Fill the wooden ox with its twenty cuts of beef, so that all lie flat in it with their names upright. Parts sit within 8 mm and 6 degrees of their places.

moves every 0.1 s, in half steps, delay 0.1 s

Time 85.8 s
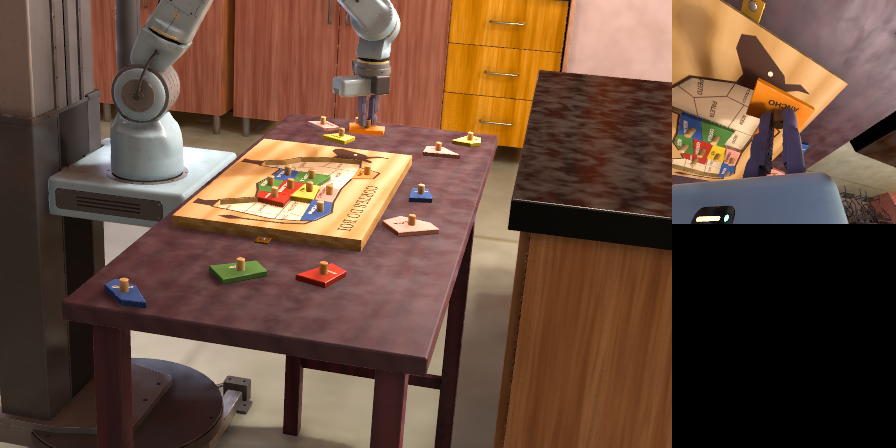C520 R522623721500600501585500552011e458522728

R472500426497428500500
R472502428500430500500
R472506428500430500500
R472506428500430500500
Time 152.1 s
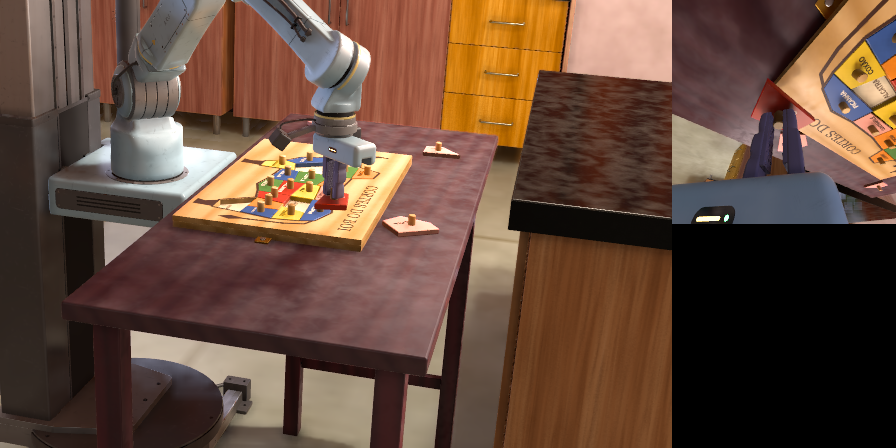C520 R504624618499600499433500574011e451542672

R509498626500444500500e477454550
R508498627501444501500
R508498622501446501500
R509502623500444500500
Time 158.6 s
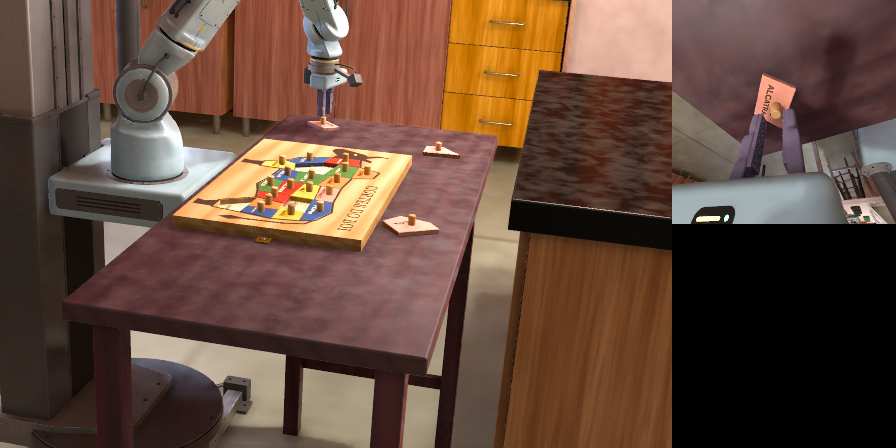C520 R499638793500600499452499412020e471530742

R501514504
R501508501
hold
hold
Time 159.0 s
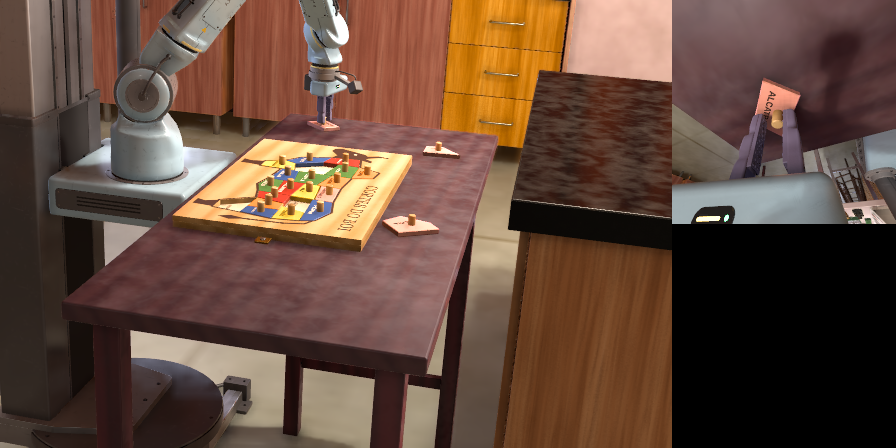C520 R500641793500600499452499412020e473532743

R500500500500500500489
hold
hold
hold
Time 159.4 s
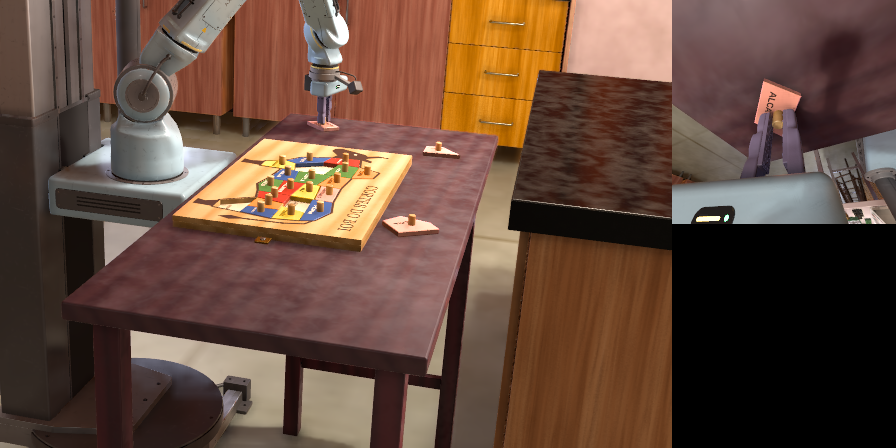C520 R500641793500600499452499412012e473532743

hold
R500500500500500500497
hold
hold
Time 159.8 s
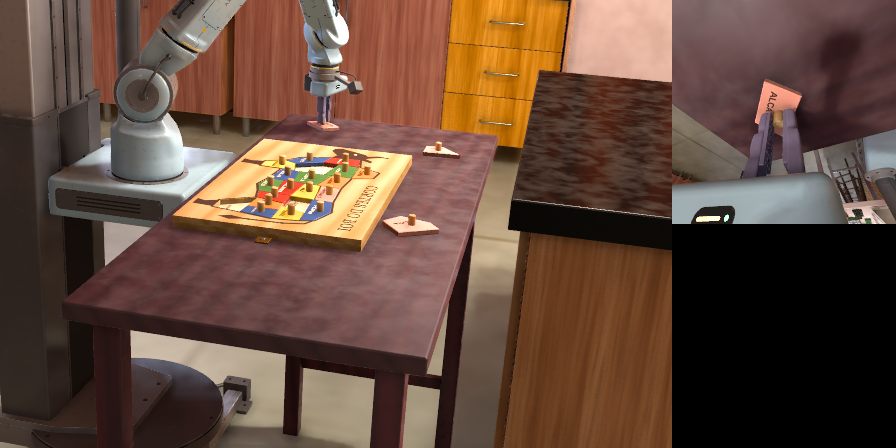C520 R500641793500600499452499412011e473532743

R500484500
R500466500
R500448497500502500500
R500438492500508500500
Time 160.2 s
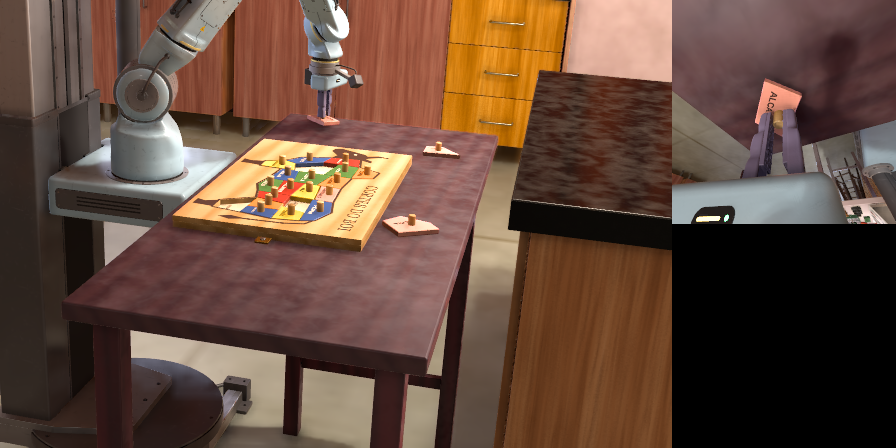C520 R500637793500600499452499412011e471531742

R498440473500522500500
R498454453500536500500
R497474431500552500500
R494490417499564501500
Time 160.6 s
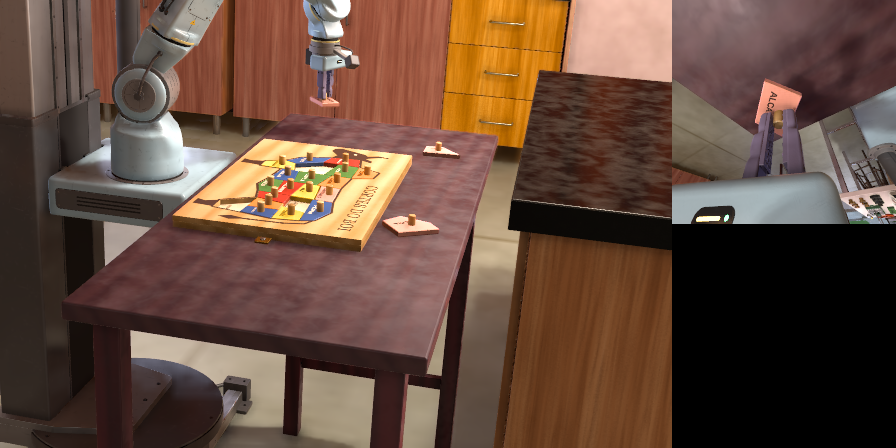C520 R499625786500600499435499424011e461524737

R494496411499570501500
R497496408500572500500
R497496408500570500500
R494496408500570500500
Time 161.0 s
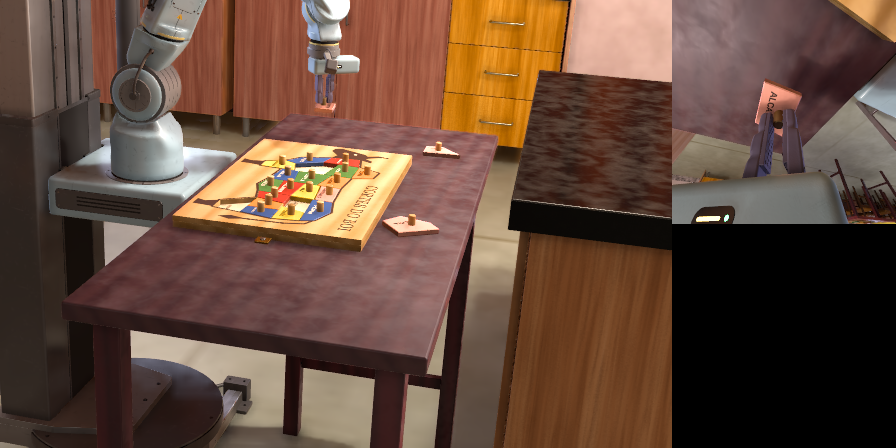C520 R498624766499600499406499467011e451519732

R494496408500570500500
R496496410500570500500
R497496408500572500500
R496496410499572501500
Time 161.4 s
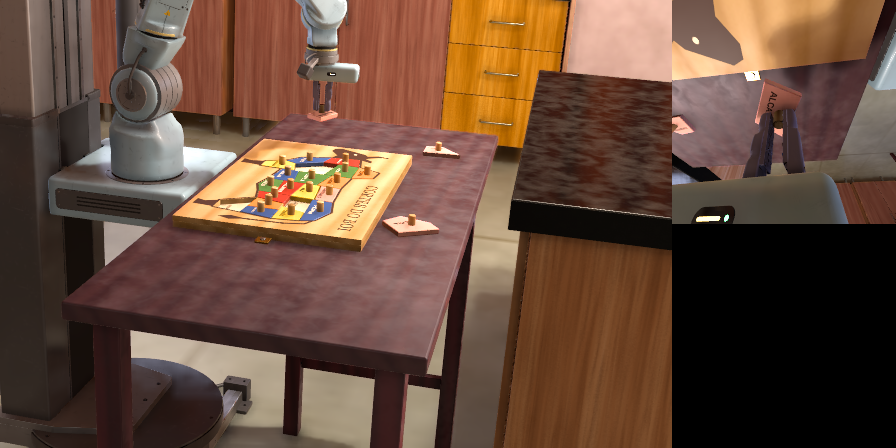C520 R497623746499600500402499520011e442516728

R494498408499570501500
R496500410500568500500
R496500410500570500500
R496500410497570500500
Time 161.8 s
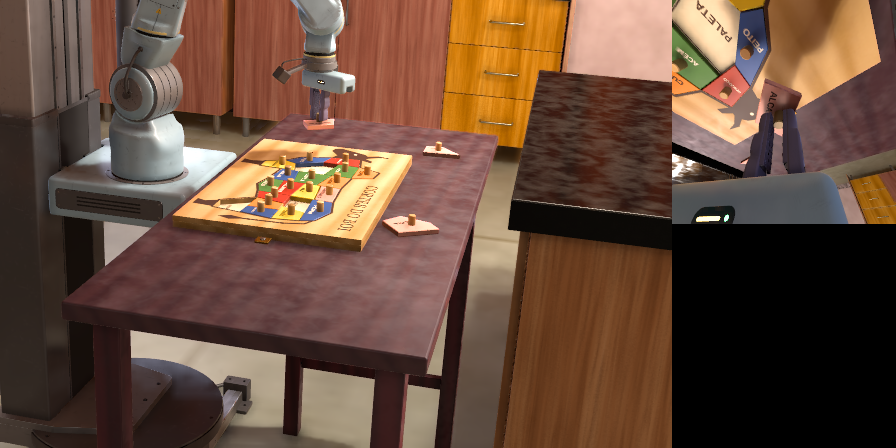C520 R496623727499600500427499568011e438515725

R496500407497570500500
R494500408500570500500
R496502410500570500500
R496504407500572500500
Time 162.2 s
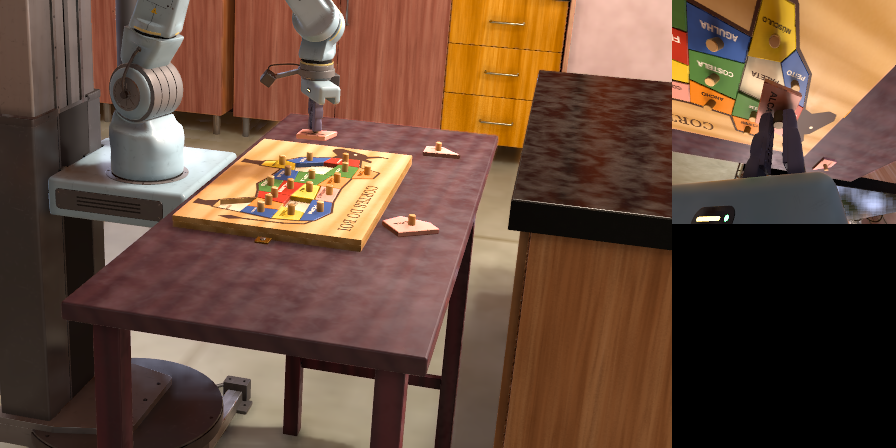C520 R495623707499600500472499596011e438515721

R496504410500570500500
R494502408500570500500
R496504410499570501500
R496506410499570501500
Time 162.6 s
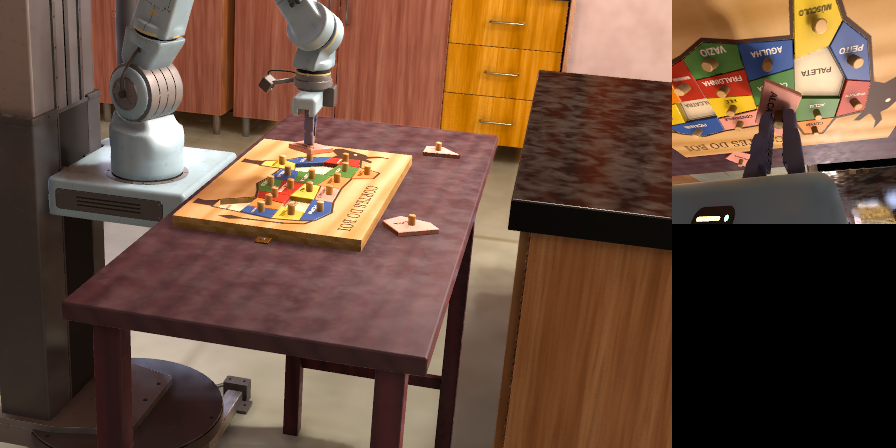C520 R494623687499600501525499597011e440517715

R494506408500572500500
R494504408500572500500
R496506410500570500500
R496508410500570500500
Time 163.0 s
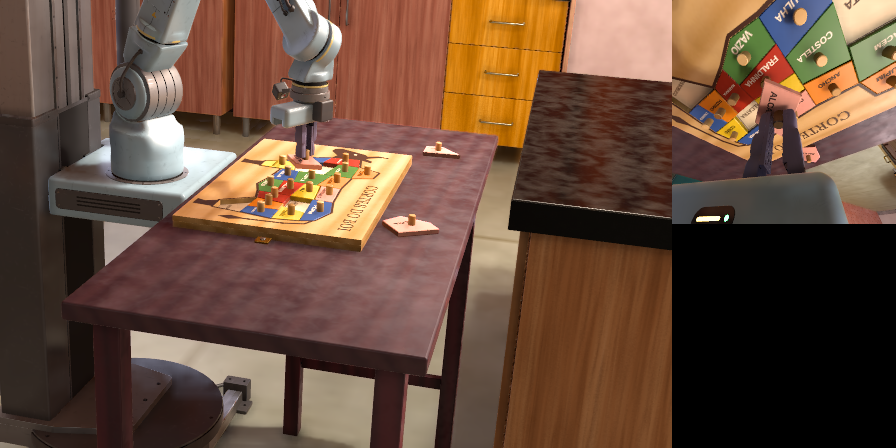C520 R492624667499600501572500570011e445520708

R496514421500560500500e522522460
R497520436499550501500e522522463
R498530456499534501500
R500534477500518500500
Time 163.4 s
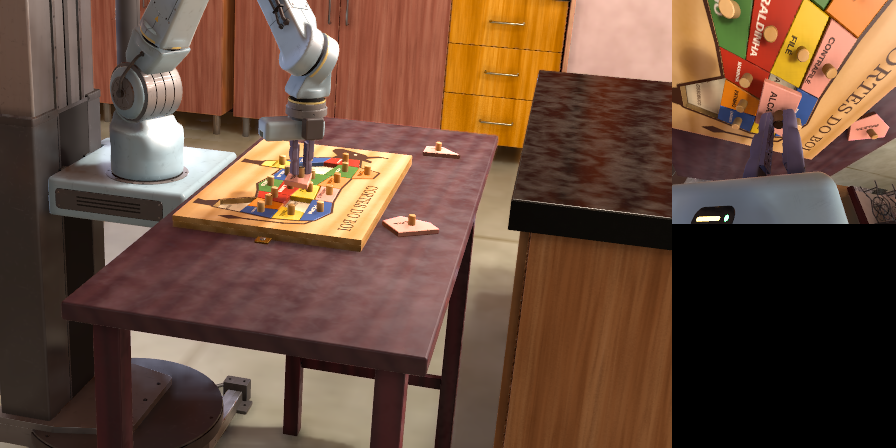C520 R492628651499600501594501533011e451525699

R498528493
R499522499
hold
R500504500
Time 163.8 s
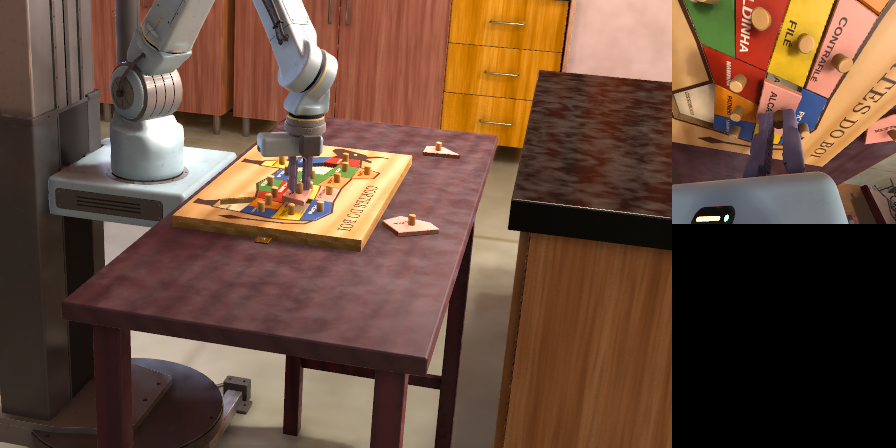C520 R491634649499600501596501529011e454528696

hold
hold
hold
R500502500499502499500
R501506499
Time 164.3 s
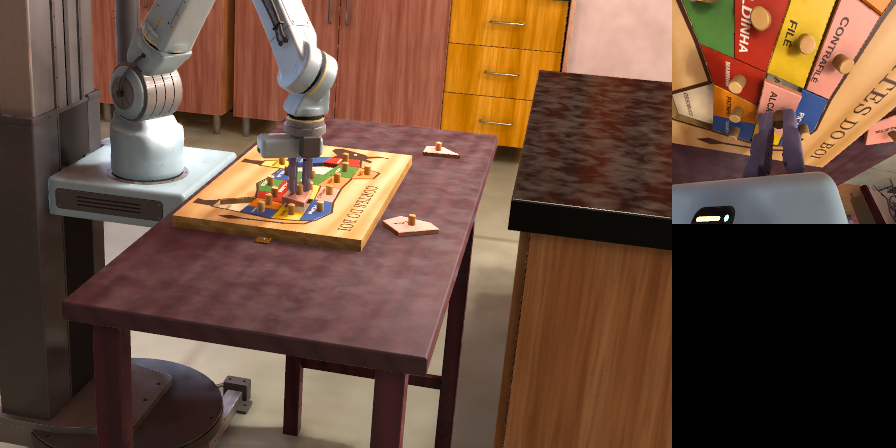C520 R491634649499600501596500529011e454528696

R501510499
R501512499
R500510500
R500510503
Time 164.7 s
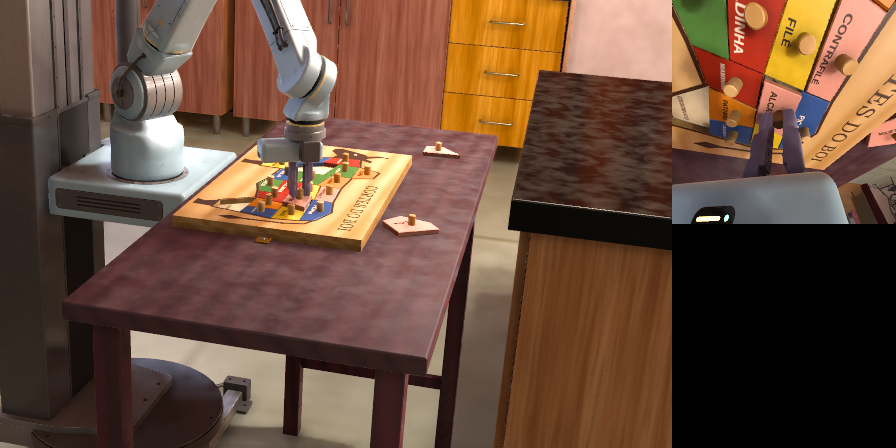C520 R492636649500600501596500528011e455529695

R500510503
R501510501
R500506500
hold
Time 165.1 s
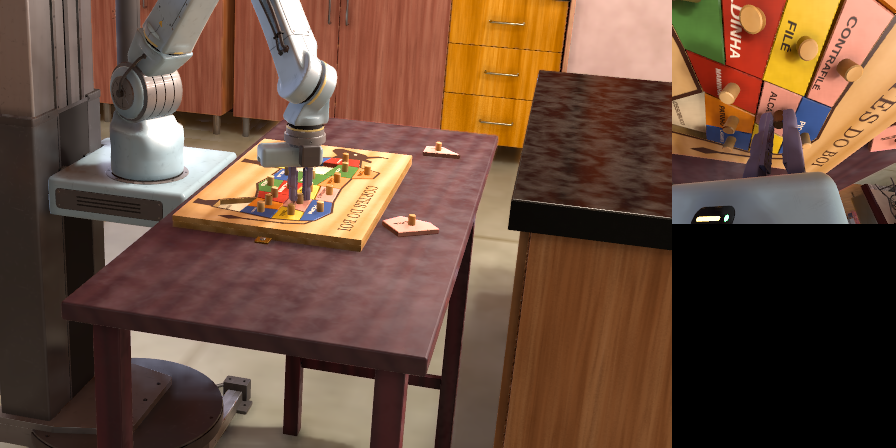C520 R492638649500600501596500528011e456530694

hold
R500502500500500500509
hold
hold
hold
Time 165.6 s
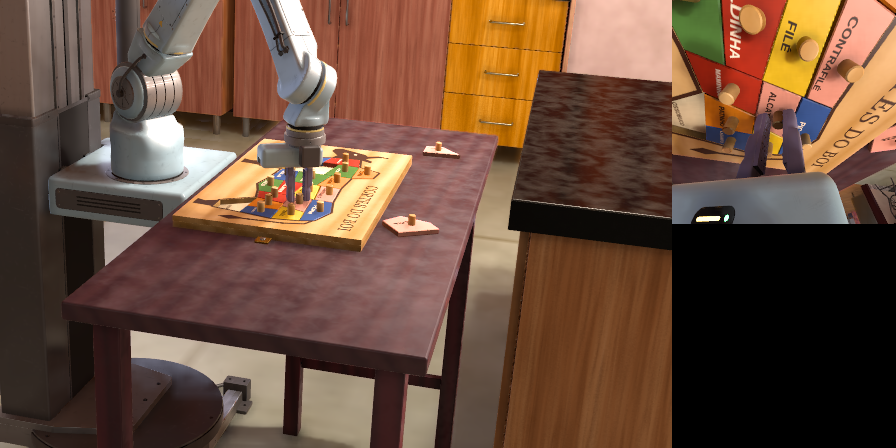C520 R492638649500600501596500528020e456530694

R501494501
R504484501
R508472500
R514460497
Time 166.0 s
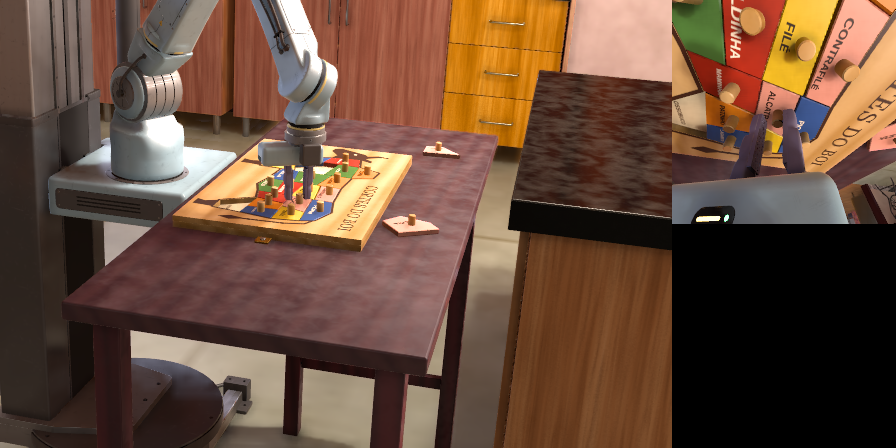C520 R492637650500600501596500528020e455529695

R534458491
R566460483
R596472476
R611486471
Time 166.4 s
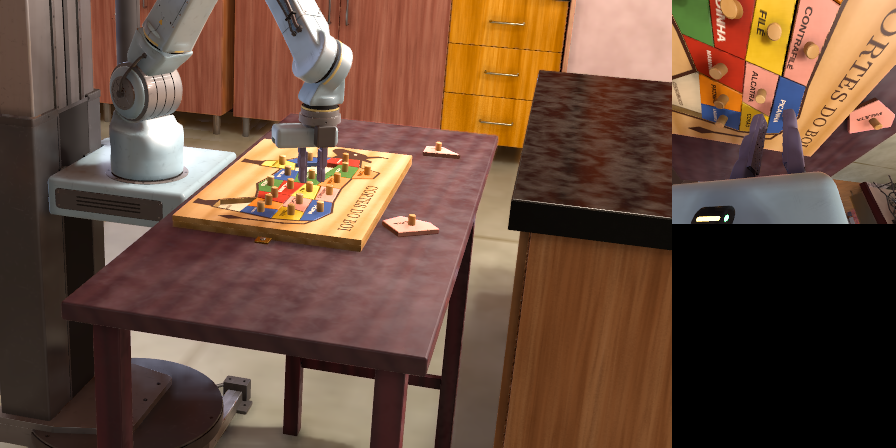C520 R500628648500600500596500528020e457529697

R623500468
R625516468500500500500
R614528471
R589536477
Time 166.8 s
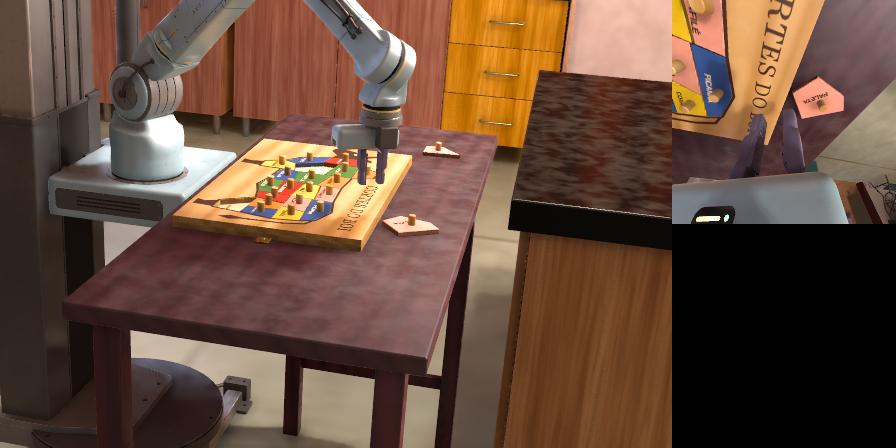C520 R526627641499600501596501529020e472543691

R561536483
R532528490
R510516496
hold
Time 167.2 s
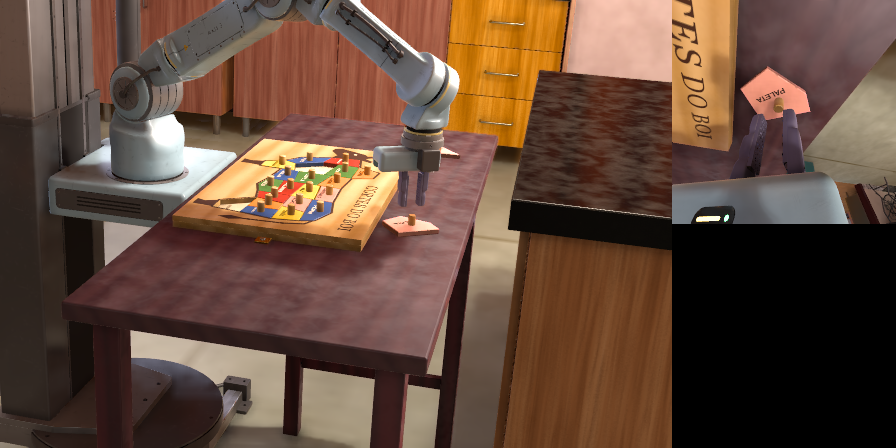C520 R540634637499600500596501529020e482556687

hold
R500500500
hold
R500504500
R500510500
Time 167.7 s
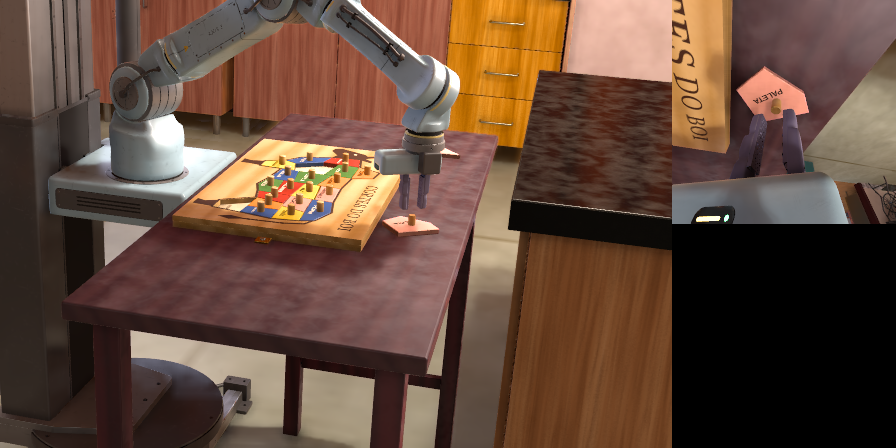C520 R540635637499600500596501529020e482557686

R500518500
R497522500
R496522499
R496518499
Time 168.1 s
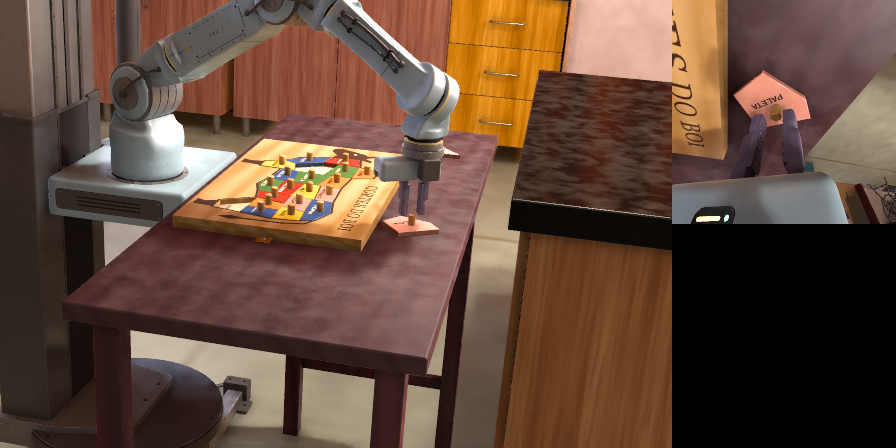C520 R540639637499600500596501529020e483558686

R497512500
hold
hold
R500498500500500500489
